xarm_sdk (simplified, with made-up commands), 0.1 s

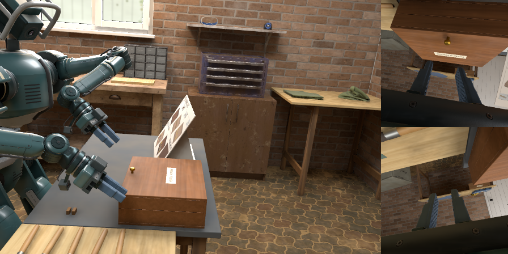R 537 -347 957, 81 12 -57, -15 99 0, 24. L 422 -87 1009, 77 -6 -64, 9 100 1, 40. Base. Camera 798 -1169 1404, -10 95 -28, 99 13 7
right.set_servo_cartesian([537.3, -347.4, 956.9, -179.5, 55.1, -170.7])
right.set_gripper_position(184)
left.set_servo_cartesian([422.3, -87.4, 1009.1, 179.3, 50.3, 174.4])
left.set_gripper_position(313)
base.move(0.0, 0.0, 0.0)

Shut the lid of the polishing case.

finish()
